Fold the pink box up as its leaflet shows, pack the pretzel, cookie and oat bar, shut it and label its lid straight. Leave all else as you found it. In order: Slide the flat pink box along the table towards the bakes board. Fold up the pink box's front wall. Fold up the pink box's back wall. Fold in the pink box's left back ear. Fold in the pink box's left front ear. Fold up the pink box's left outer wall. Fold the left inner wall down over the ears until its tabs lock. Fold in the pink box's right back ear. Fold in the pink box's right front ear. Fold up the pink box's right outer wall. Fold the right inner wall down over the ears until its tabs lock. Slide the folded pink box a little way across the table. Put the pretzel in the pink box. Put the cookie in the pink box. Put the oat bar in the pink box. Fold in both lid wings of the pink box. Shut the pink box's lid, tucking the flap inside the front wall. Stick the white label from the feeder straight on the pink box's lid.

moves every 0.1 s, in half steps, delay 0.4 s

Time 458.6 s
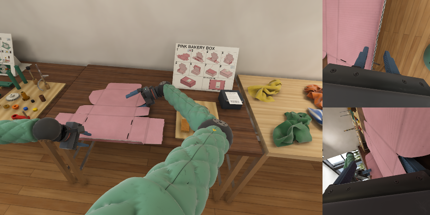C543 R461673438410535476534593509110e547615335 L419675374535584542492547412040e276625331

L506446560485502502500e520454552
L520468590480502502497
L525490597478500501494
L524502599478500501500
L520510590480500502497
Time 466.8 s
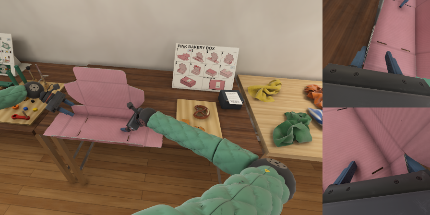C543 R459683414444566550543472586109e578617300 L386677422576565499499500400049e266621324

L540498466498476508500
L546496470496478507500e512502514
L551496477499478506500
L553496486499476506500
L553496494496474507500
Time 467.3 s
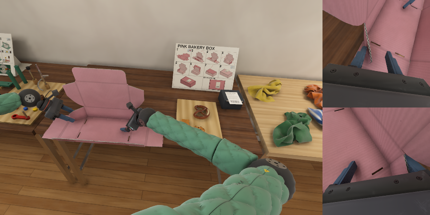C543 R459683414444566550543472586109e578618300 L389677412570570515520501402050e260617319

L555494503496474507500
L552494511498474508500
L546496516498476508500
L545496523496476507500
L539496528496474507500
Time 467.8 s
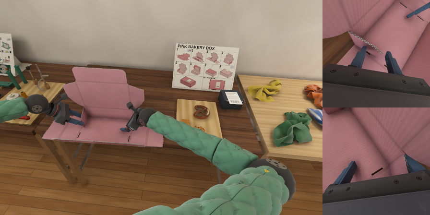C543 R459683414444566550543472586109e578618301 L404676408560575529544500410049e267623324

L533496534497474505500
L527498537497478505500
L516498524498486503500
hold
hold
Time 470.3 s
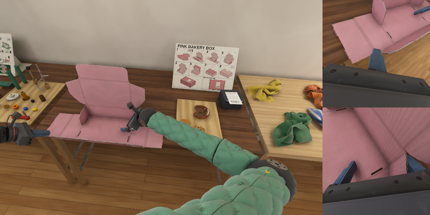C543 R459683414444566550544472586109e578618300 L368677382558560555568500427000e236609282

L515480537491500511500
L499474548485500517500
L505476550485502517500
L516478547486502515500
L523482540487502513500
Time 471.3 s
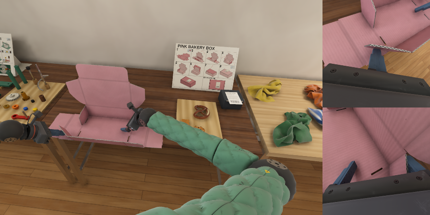C543 R459683414444566550543472586110e578618300 L384680389555568549567500425000e248621297

L550496495492502509500
L549498485491502511500
L545502476491502511500
L539504475492502509500
L531506472492502509500
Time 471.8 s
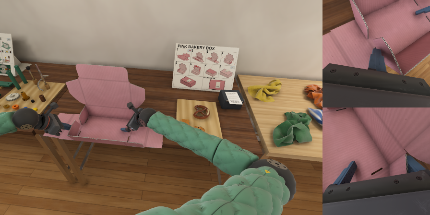C543 R459683414444566550543472586110e578618300 L395678394549576542565500424000e258625311

L527510467492502509500
L522512464492502509500
L512508477
L502500492
hold
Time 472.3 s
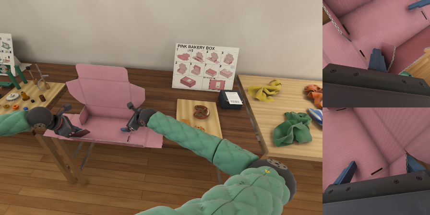C543 R459683414444566550543472586110e578618300 L406679389542584535564500423000e268629319

hold
L503494502
L531478521
L553456539502502501510
L534440544511502509506
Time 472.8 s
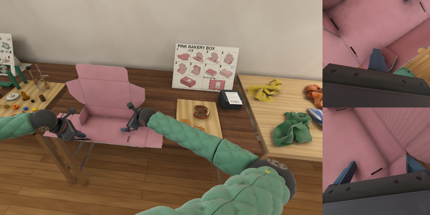C543 R459683414444566550543472586109e578618300 L409681384539587532563500422000e271631320

L500428538522502518507
L476426528527502521500e501462533
L461430521529504522500
L443446510529504522504
L429468494527502521506
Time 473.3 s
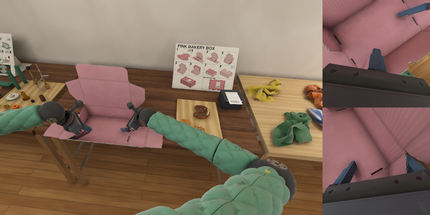C543 R459683414444566550543472586109e578618300 L417673391537587534562505422000e279631328

L422480485527502521500
L423488481529502522500
L424490479529504522500
L422490478527504521504e448472459
L423496477527502521500e451474458
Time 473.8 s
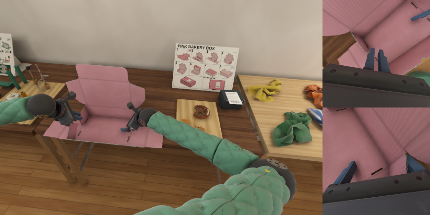C543 R459683414444566550543472586109e578617300 L405658395521581555556537425010e272621330

L430508474529502522500e457484455
L446530469529502522500
L468546469527502521504
L483560466529504522500
L494564468529504522503
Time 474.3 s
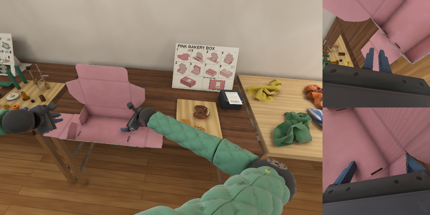C543 R459683414444566550543472586109e578618300 L384655390508566574543565437014e257614319

L497564470529502522500e521546485
L497562470529502522500e523544488
L498562468529502522500e523544488
L500562469527502521504
L499564478529504522500
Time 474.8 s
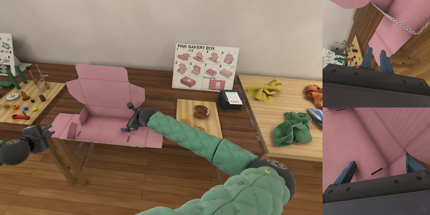C543 R459683414444566550543472586109e578618300 L375668382499545589526586457021e254621308

L501566491527504521503
L501564514524502519500e536536510
L502556532519502514500e537528520
L501530526509502508500
L500508507
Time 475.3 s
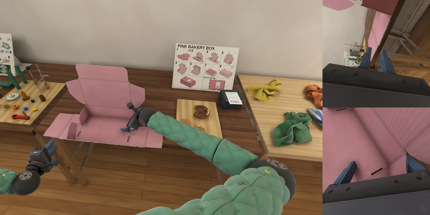C543 R459683414444566550543472586109e578618300 L374686375495519598506598481025e260632304

hold
hold
L505498543500498500500
L508496580499498497500
L508486561499502483500e509492524
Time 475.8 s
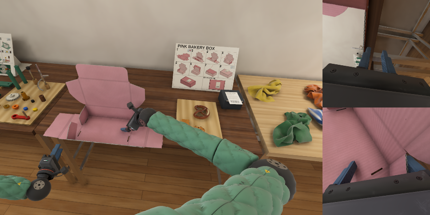C543 R459683414444566550543472586109e578618300 L375698379496505600495600495028e267638306

L504474516500504469503e491486506
L505458499499508464500
L509452496497510466506
L512456496494508468500
L518462494488508469505
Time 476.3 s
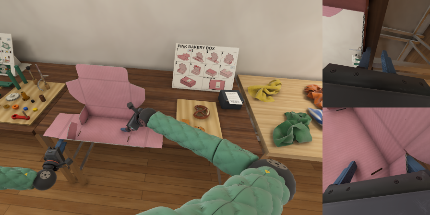C543 R459683414444566550543472586109e578618300 L376697390496505600500600495028e269638310

L527458493482512472500e484474507
L533454492479514478500e484468514
L527464491473514486500e482464515
L515478490468514495500e479458515
L509486489465514500500e478454517
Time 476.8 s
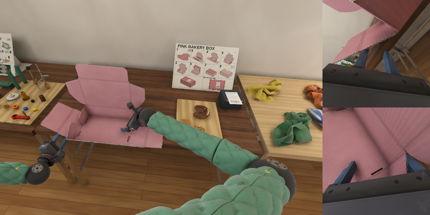C543 R459683414444566550543472586109e578618300 L379686390505511599531594488039e263633308

L508488491467514501503e481454519
L508490491467514501500
L508490491465514500503
L508488491466514498500
L508486491464514497504
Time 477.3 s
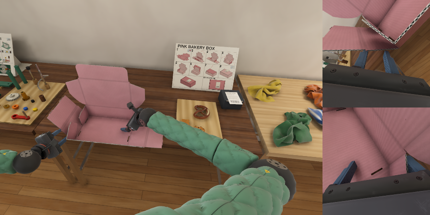C543 R459683414444566550543472586109e578618300 L385679387520539590537582456039e256620312

L508488491463514499500
L509488489465514500507
L512488488468510499500e503454537
L514490488469508500516
L519490484477500500500
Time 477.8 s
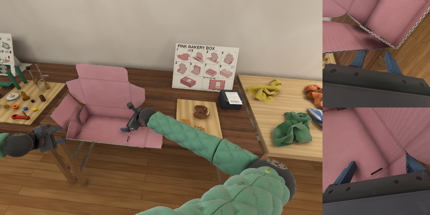C543 R459683414444566550544472586109e578618300 L387677385530562572531565431048e253610316

L522492483486494501511
L525492482491492504500
L522490487499492506494
L516482496513490506500
L509478505528492508490
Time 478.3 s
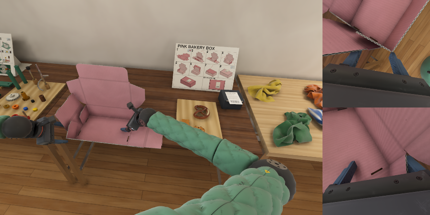C543 R459683414444566550543472586109e578618300 L390674382535580550526543413071e253600323

L508474510536494510500
L508476510535496512500
L506478509537496513500
L508482507537498516503e527526514
L508484507535500519500
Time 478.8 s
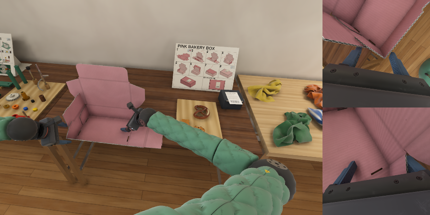C543 R459683414444566550543472586109e578618300 L395670381526576559531552420072e259606327

L508484507532500520507
L509486505532502520500
L509488505533504522504
L510488503530504523500
L512488503529504525500
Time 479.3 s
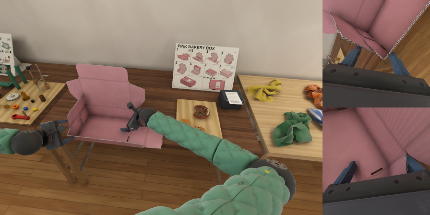C543 R459683414444566550543472586109e578618300 L396666383516558580524576439076e264612329

L522492502520508529500e532502531
L529500499509512531489
L533506499501516533500
L532514498494516534484
L530516497487516529500
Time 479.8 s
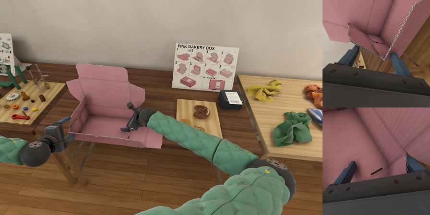C543 R459683414444566550543472586109e578618300 L399663384509537593506593463084e271617333

L525516497481516524500
L515510498486512515500e513480522
Le506488513
Re491508506
hold
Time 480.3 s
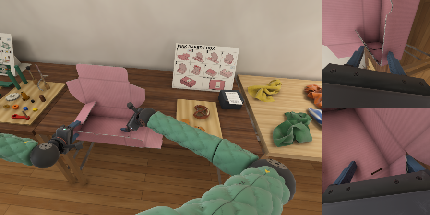C543 R459683414444566550543472586109e578618300 L407666384510541591474589463060e279615341

hold
hold
L505506499487504506489
L513514498473508514480
L513516498467508515500
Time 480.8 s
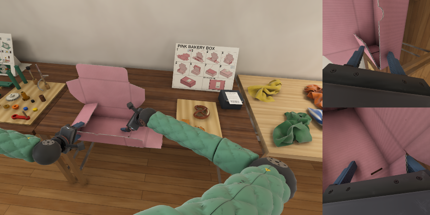C543 R459683414444566550543472586109e578617301 L409667384512547588467585459060e281612344

L508518498466508514494
L504518500464506513500
L503516499463502510495e516474524
L500514500464498506500e515476521
L498512499464494506507
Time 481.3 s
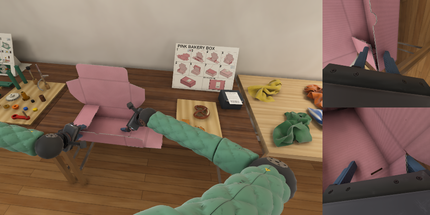C543 R459683414444566550543472586109e578617301 L411670384511560579458575448040e283609347

L495510497465498507500
L492506493466504510522
L487504490468508511500
L487500487470510507514
L483502485474510505500
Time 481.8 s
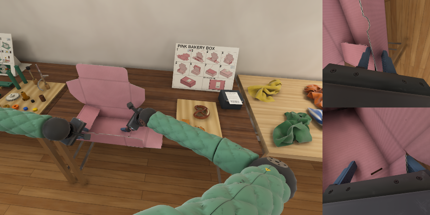C543 R459683414444566550543472586109e578617301 L412674383504585552452547426035e286602353

L484502488480512502505
L484502492486522503500
L485500498494532506508
L483500501497536505500
L482500503495536504512e487472502
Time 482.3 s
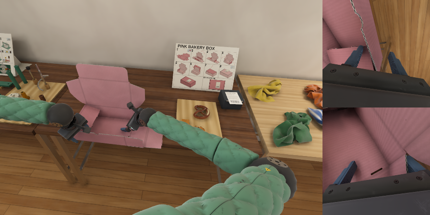C543 R459683414444566550543472586109e578617301 L409675381501596529444524421066e286598354

L479498504495534504500
L479498504495536504500
L481500507496536502500
L487502511496536502500
L490502513497536501500
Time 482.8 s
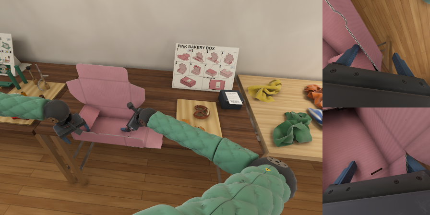C543 R459683414444566550543472586109e578617301 L405676380504598521423516438092e282592354

L495500516498536499500
L496500514498536499500
L496500514497536498486
L503500514490532497500
L509502512486530496474
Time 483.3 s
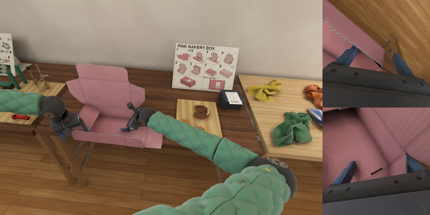C543 R459683414444566550543472586109e578617301 L401676383508598515406513468092e278587353

L510504511482528499500
L505508508478524501485
L500514504474514508500e540502527
L498522503471504513482e547504531
L490524501473498514500
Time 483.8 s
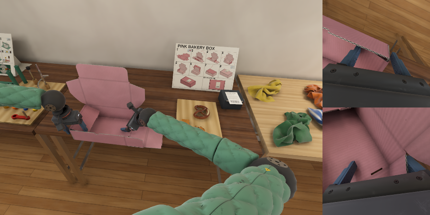C543 R459683414444566550543472586109e578617301 L402677387515599503401515501066e279583355

L494522499474496512495
L490516497481498516500
L490506494489502519497
L488500493491504523500
L485496493491504523469
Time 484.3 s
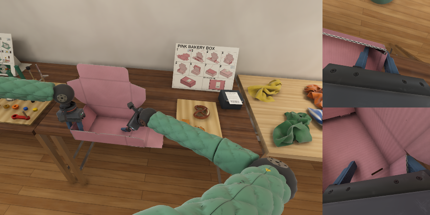C543 R460683414444566550544472585110e578617301 L400680388505598479400507507036e286582359

L487496494495502516500
L486498496497500512500
L488498497
L494498499
L494500499500502507500
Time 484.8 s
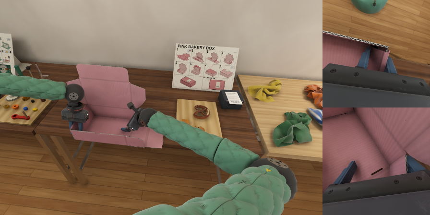C543 R460683414444566550544472585109e578617300 L398681388489594466401492509028e294582364

L494500499498502499500
L494502499498500496500
L494502499499500495500e498502499
L494500499498500499500e505500503
hold
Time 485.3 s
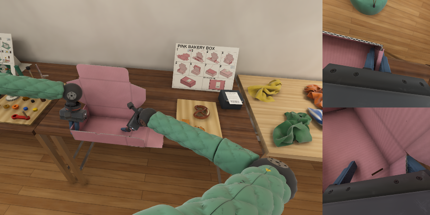C543 R460683414444566550544472585110e578617300 L397681388491593466401494509010e292583363

hold
L493518500500498507508
L489534498500498512500
L489548498500498512500
L490550497501500510508
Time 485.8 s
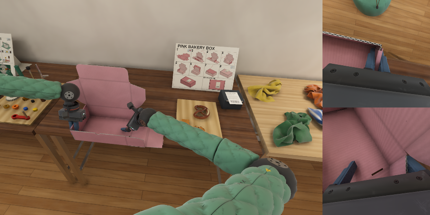C543 R460683414444566550543472585110e578617301 L397681388496594465400500510008e290583362

L490544494
L491538492
L490538489
L491536488493500508510
L491536488492500509503
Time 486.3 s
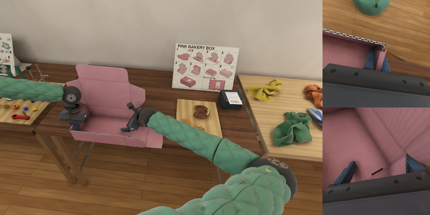C543 R459683414444566550543472586109e578617301 L396686388494594466400497509011e292586362

L492534486491500506497
hold
hold
hold
L493532484488500504497
